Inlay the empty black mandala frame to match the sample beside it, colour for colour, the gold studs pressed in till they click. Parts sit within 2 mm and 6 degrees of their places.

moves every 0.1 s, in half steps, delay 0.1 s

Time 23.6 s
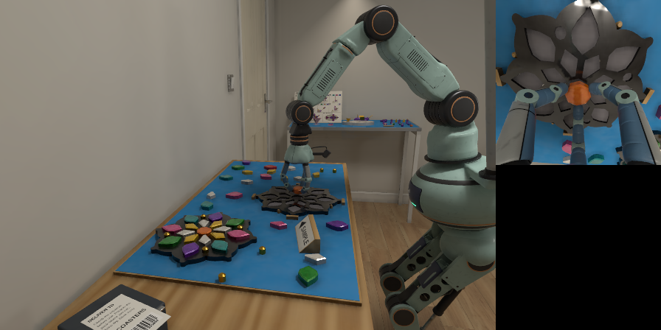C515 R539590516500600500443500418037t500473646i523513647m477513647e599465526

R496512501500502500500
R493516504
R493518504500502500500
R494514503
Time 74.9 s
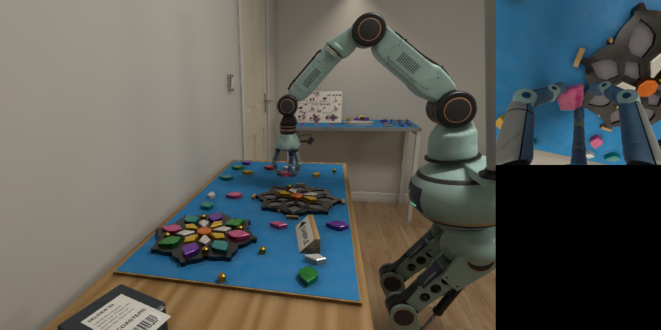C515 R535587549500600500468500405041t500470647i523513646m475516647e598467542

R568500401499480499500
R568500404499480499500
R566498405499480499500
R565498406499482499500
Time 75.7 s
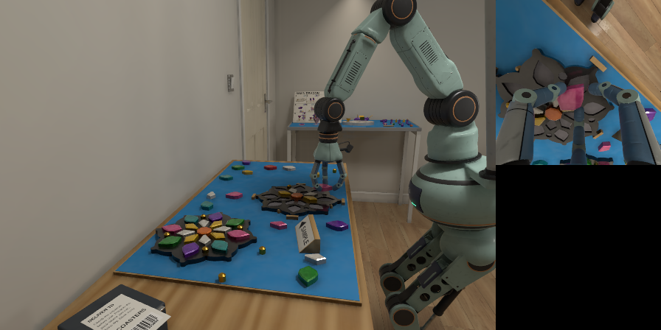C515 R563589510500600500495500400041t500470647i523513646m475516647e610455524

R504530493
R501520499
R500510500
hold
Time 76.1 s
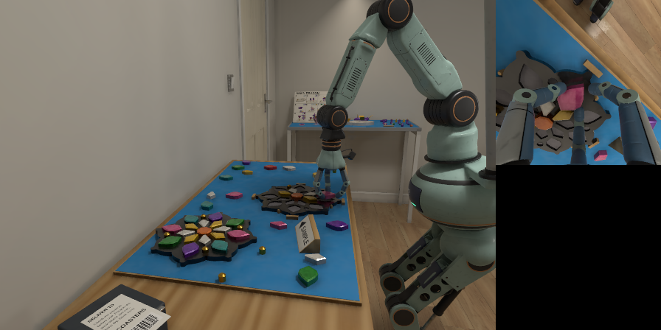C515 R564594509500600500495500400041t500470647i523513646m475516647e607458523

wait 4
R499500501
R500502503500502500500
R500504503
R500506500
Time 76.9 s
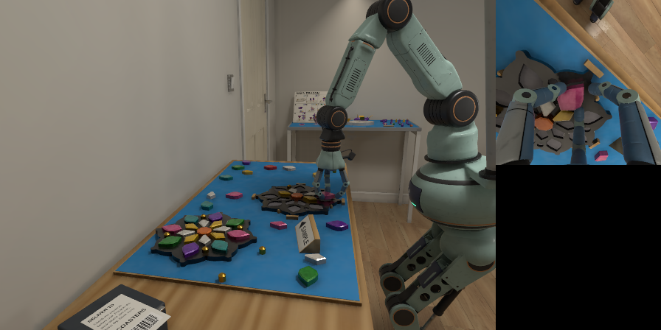C515 R563595509500600500494500400041t500470647i523513646m475516647e606458523

R500508500
R500510500
hold
hold
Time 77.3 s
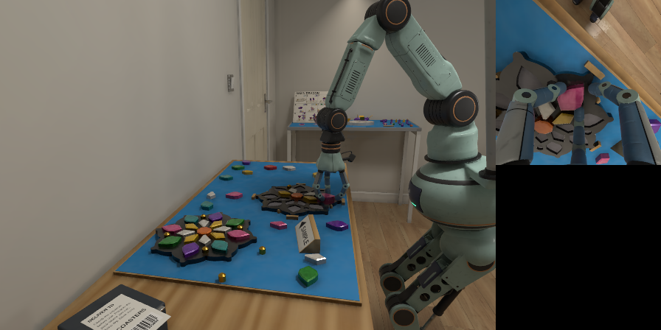C515 R563596509500600500494500400041t500470647i523513646m475516647e605459523

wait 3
R500502500t500502500m501498500
Rt500501500m500500501
Rt500498500i502501500m498501500
Rt500496500i504502500m496502500
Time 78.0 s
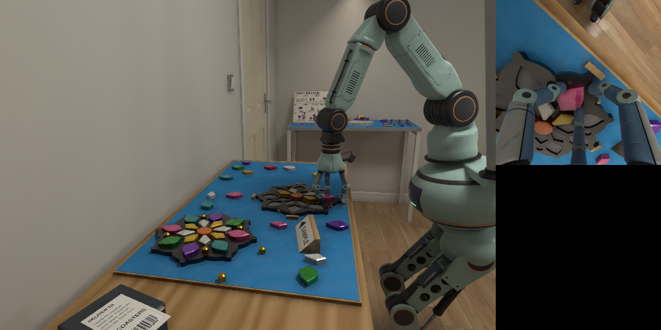C515 R563596509500600500494500400042t500470647i523513646m475516647e605459523

R500496500
R501486501
R503470508i502501500m499500500
R506458523i502501501
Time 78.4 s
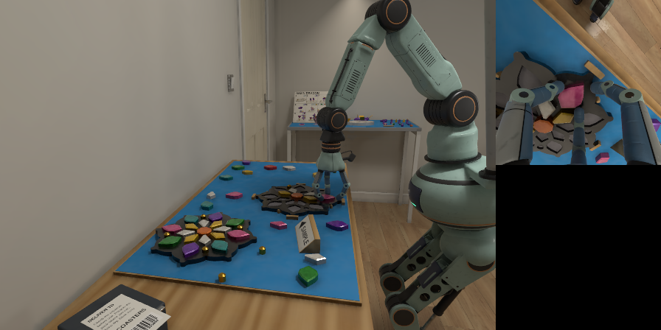C515 R563595510500600500494500400049t500467647i526515646m472518646e606458523

R514466551i502501501m500499500
R524480578501498499500i502501501
R530492600501496499500i501501500
R534498613500496500500
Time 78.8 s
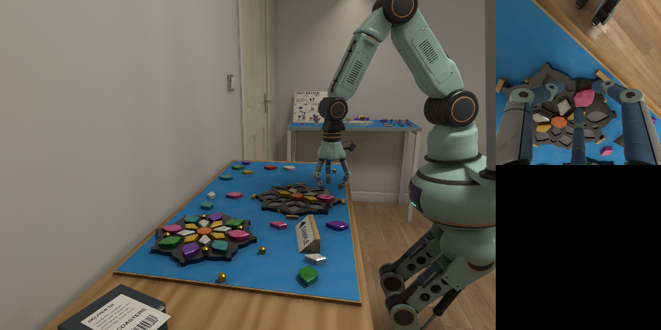C515 R567588520500600500495500400051t500466647i528516647m471517646e613453529

R536500620500496500500
R536500620501496499500
R536500620501496499500
R536500620501496499500
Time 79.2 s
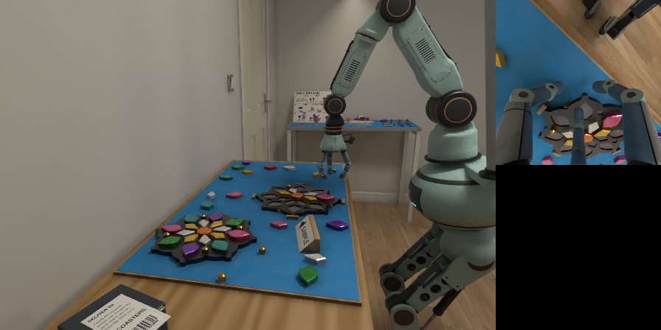C515 R574588546500600499498499400051t500466647i529517646m471517646e617451539

R536500623501496499500
R536502623503496500500
R536504620503496500500
R534506613501496499500
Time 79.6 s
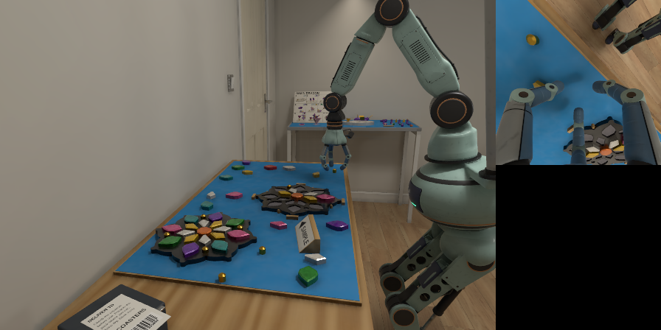C515 R581588573500600499501499400051t500466647i529517646m471517646e620451550

R527514592501496499500
R519520566
R510518538
R504512516
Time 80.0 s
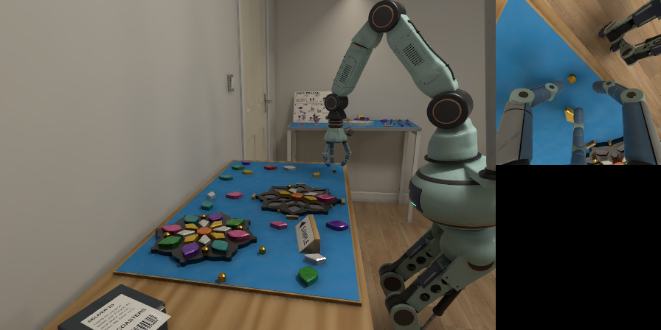C515 R587591593500600499504499400051t500466647i529517646m471517646e620455561

R501506504
hold
hold
hold
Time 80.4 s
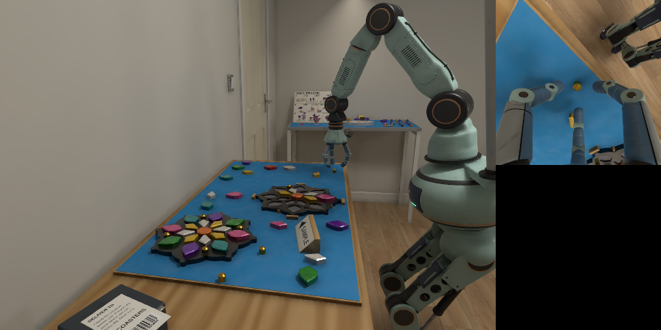C515 R588592595500600500504500400051t500466647i529517646m471517646e619456563

hold
R500502500t500513500i490494500m510494500
R500504500
R500508503t500513499i490494500m510494500
R500514503i495497500m504497500
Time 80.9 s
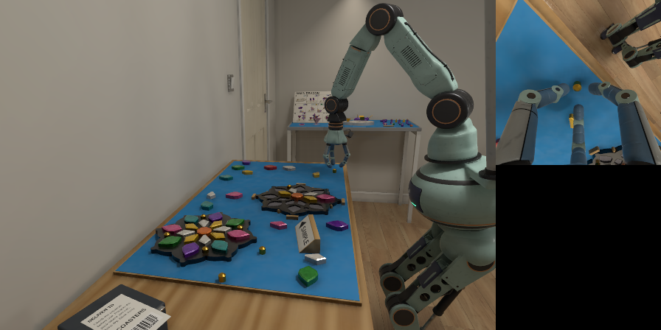C515 R588593595500600500504500400032t500477647i521512647m479513647e619456563

R500516503t500503500i496498500m504497500
R500514503t500502499i497499499m503498499
R501514501t500501500i498499500m502499500
R501516501
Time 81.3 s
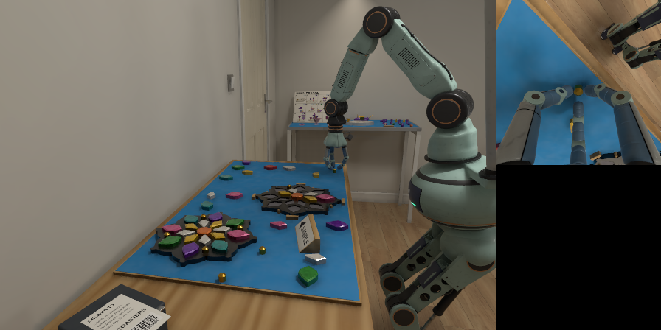C515 R588596596500600500504500400021t500482646i516510646m483510646e617458565

R501512501
Rt500499500
R500502500
hold
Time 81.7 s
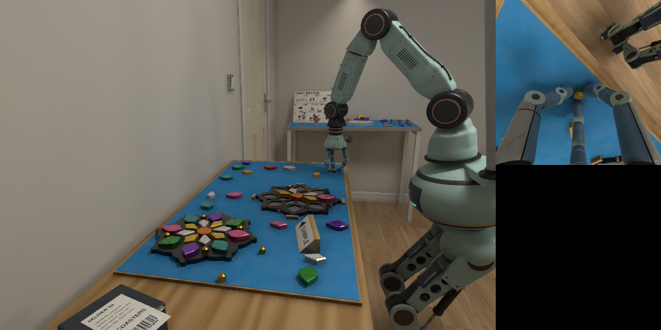C515 R588598596500600500503500400021t500482646i516510647m483510647e616459566

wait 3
Rt500504500i496497500m504497500
hold
Rt500504500i495497500m505497500
Rt500504501i495497500m505497500
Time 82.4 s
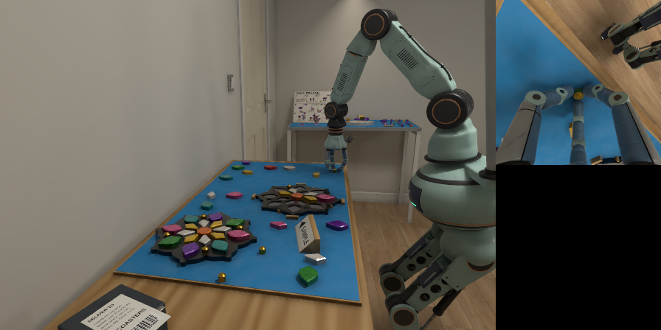C515 R588598596500600500504500400016t500484646i514508647m486508647e616460566

Rt500504501i499500500m501500500
Rt500502499i496498498m504498498
R500496500
R500490500
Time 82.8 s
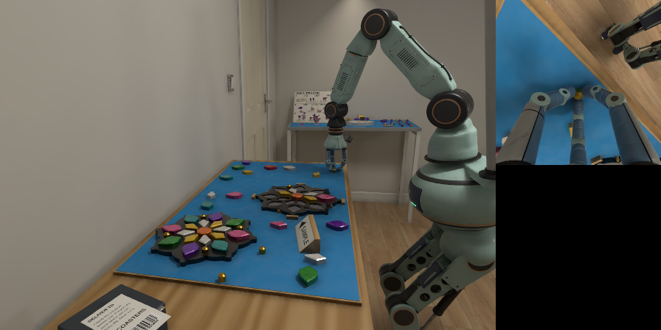C515 R588598596500600500504500400013t500486648i513507648m487508648e616459566

R497474494
R494456486
R486452463
R477464432500502500500
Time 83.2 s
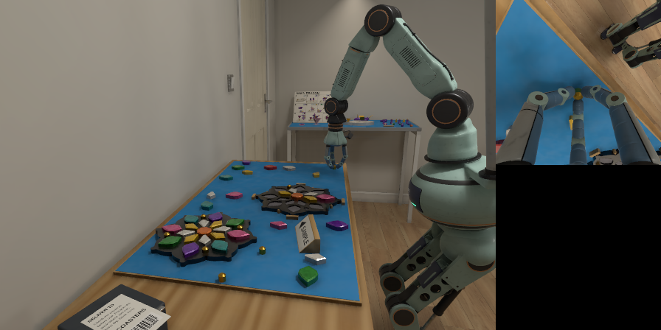C515 R588592595500600500504500400013t500485647i512507647m487507647e619456562

R467480405500506500500
R459492388500506500500
R453498377500506500500
R454500376497506500500
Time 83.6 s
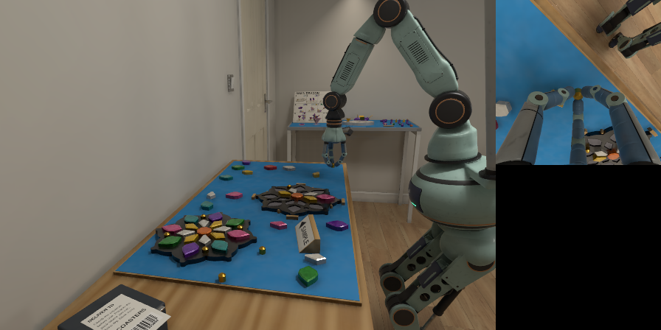C515 R581587575500600501500501400013t500485647i512507647m487507647e620451551

R454500373497506500500
R454500376499506501500
R454502376499506501500
R454502379497506500500
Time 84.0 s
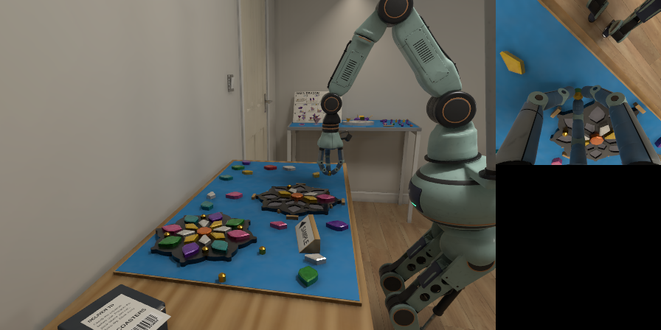C515 R571587548500600501496501400013t500485647i512507647m487507647e617451539

R460504393497506500500
R469512415
R480520446499504501500
R490530473
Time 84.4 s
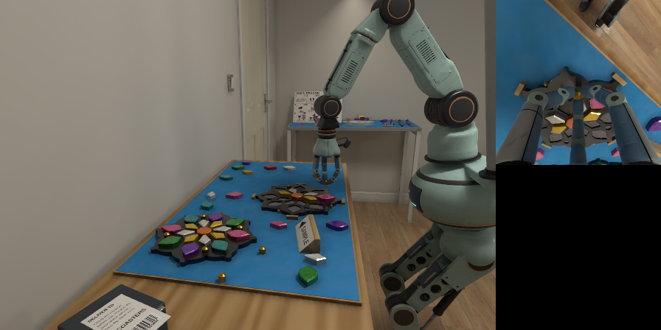C515 R563588524500600501492501400013t500485647i512507647m487507647e611454530

R496530490
R499520499
R500510500
hold
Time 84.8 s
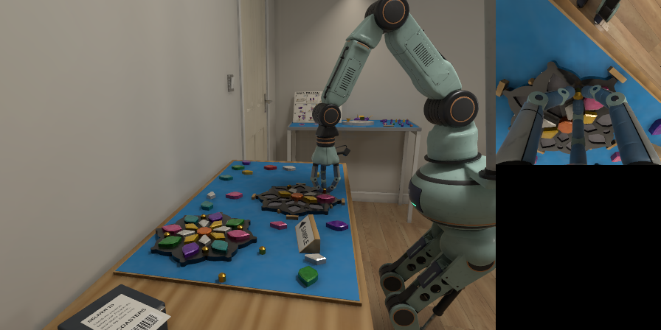C515 R562594521500600501491501400013t500485647i512507647m487507647e607458528

R500500500
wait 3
R500502500
R499506499
R499510499
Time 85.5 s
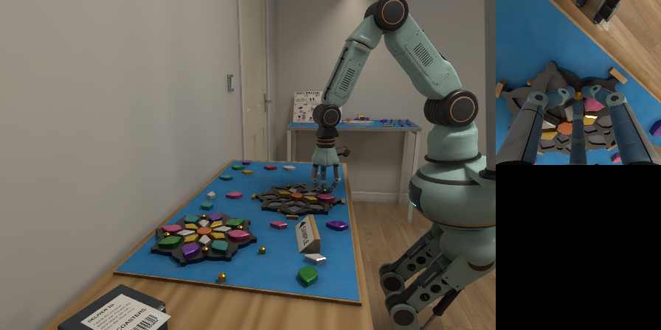C515 R562594521500600500491500400013t500485647i512507647m487507647e606458528

R501512499
R501508499
R500506500i497499499m502499499
hold
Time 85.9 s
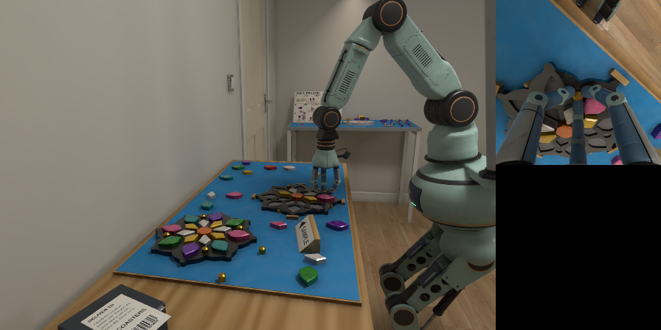C515 R562596520500600500491500400013t500485647i512506647m488506647e605459528

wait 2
Rt500501499i498499499m501499500
Rt500499500i499500500m500499500
Rt500498500i502501500m498501500
Rt500498500
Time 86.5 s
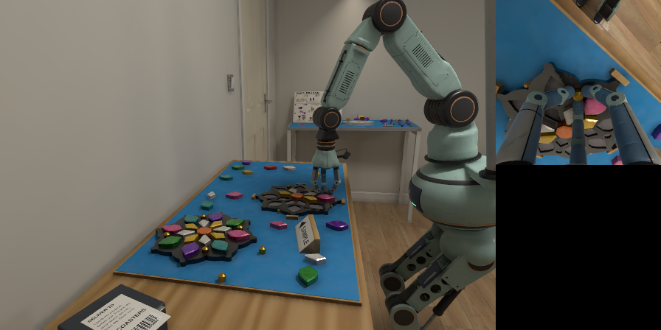C515 R562596520500600500491500400013t500484647i513506647m488507647e605459528

Rt500498500
Rt500499500i502501500m499501500
R500498500
R500492500t500501500i502502501
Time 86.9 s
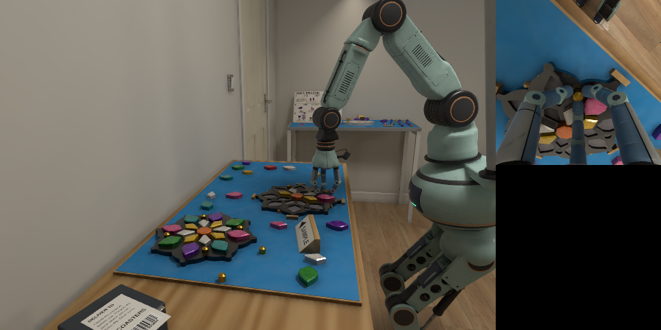C515 R562596520500600500491500400017t500482647i514507647m486507646e605459528

R500484500i501501500
R500476500i501501500
R500476500i500501500
R499480501
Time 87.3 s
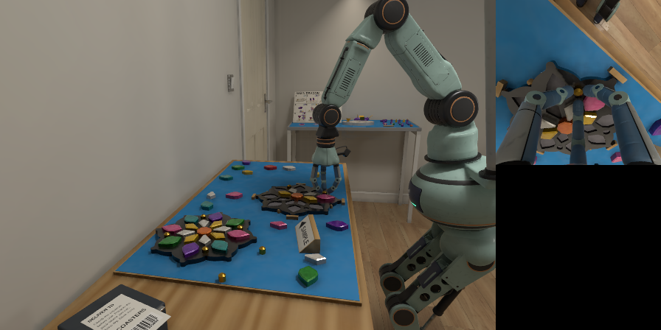C515 R562593520500600500491500400018t500483647i516508647m486508646e607457528

R499488501m499501500
hold
R500500500
hold
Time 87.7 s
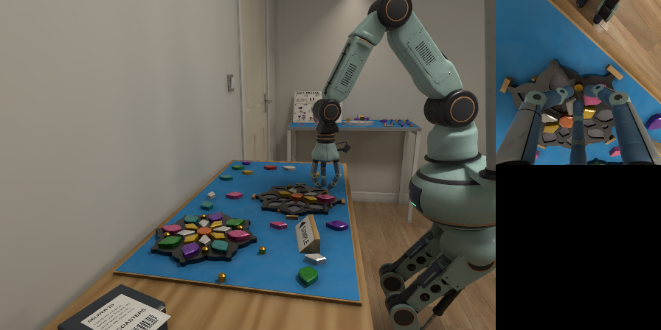C515 R562590521500600500491500400019t500483647i516509647m485509647e609456528

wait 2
R500502500t500505500i495497499m504498500
R500504500499500501500
R500506500t500505500i495497500m504498500
R501508501t500505500i496498500m504497500
R501510499t500505500i496498500m504497500
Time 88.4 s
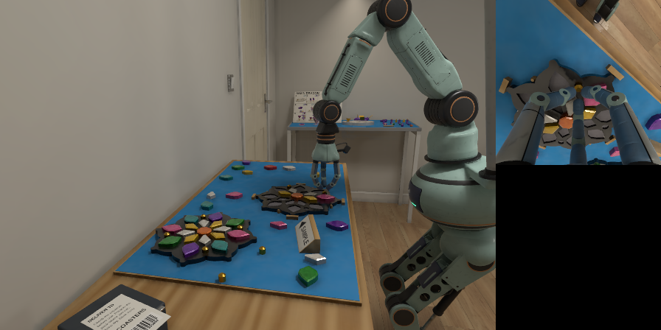C515 R562591521499600500491500400010t500488647i511507646m488507647e609456528

R501512499t500505500i495497500m504497500
R500514500t500505500i495497500m505498500
R500514500t500504500i495497500m505498500
R500512500t500503498i497498498m504498498
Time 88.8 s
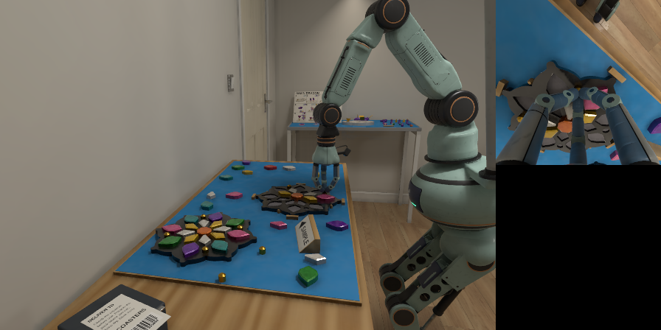C515 R562594521499600500491500400000t500493647i507505647m492505647e607457528

R500518500t500506496i493495495m507496495
R499520501i492495494m508495494
R500522500
R500522500
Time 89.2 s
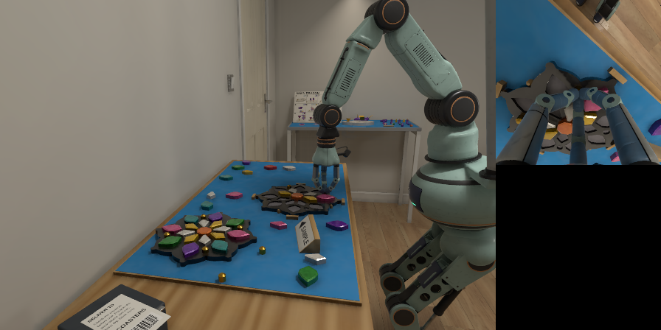C515 R562594521499600500491500400001t500493646i507505646m492505647e606458528

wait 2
R500510500t500503498i494496497m506496496
R500500500t500494500i503501499m497501498
R500492500t500485500i513506500m487507499
R500486503t500482501i517509501m484509501
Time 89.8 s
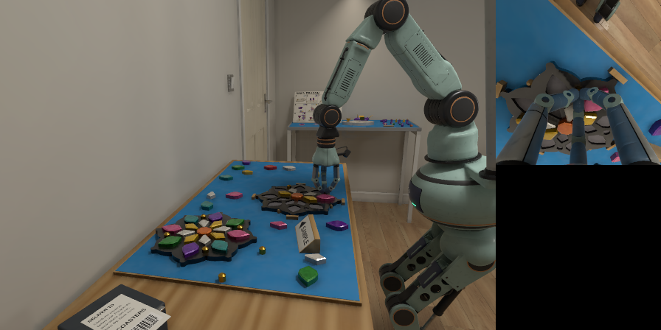C515 R562594521499600500491500400003t500491646i508505645m492505645e607457528

R500478508t500484501
R500474523
R500480551500498500500i503502500m497502500
R503490579t500499500
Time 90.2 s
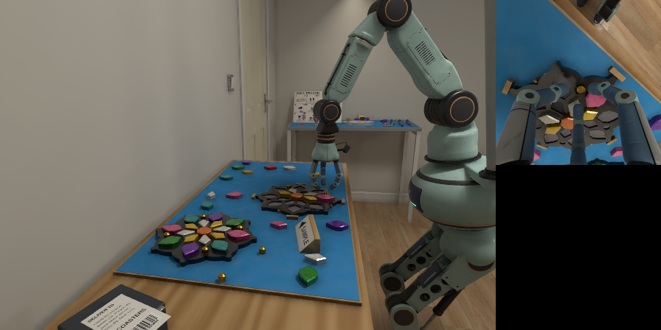C515 R562590523499600500491500400037t500473647i523513647m477513647e610455530

R503498605500498500500
R503500616500498500500
R503500622501498499500
R505502623501498499500
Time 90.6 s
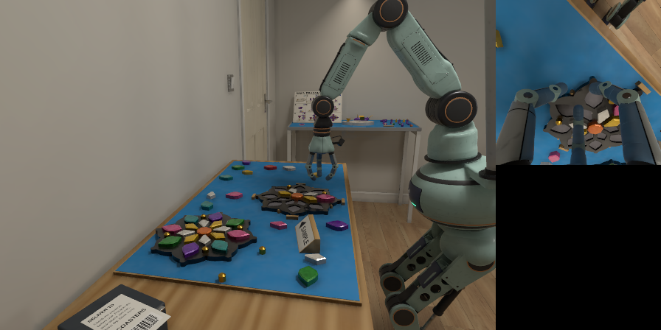C515 R562589544499600499492499400039t500472647i524514647m476514647e611455539

R506504622501498499500
R503506616501498499500
R503512596
R503518571503498500500
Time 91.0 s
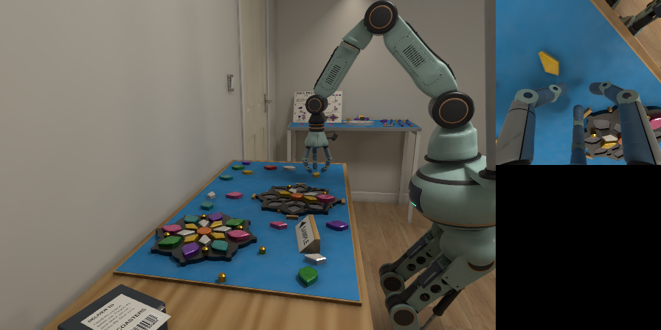C515 R563589571500600499494499400039t500472647i524514647m476514647e611457551

R500514537
R499508516
R500504506
hold
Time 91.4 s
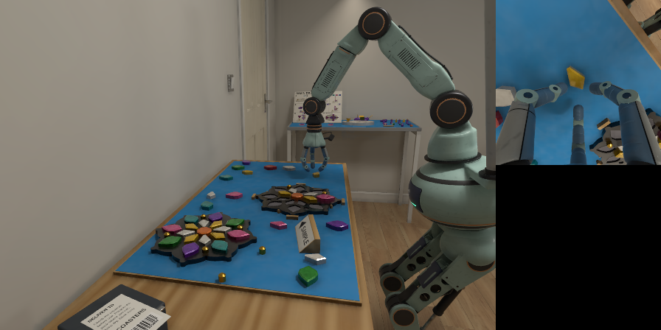C515 R563592581500600500495500400039t500472647i524514647m476514647e609461556

hold
hold
hold
R500506500
R500514500
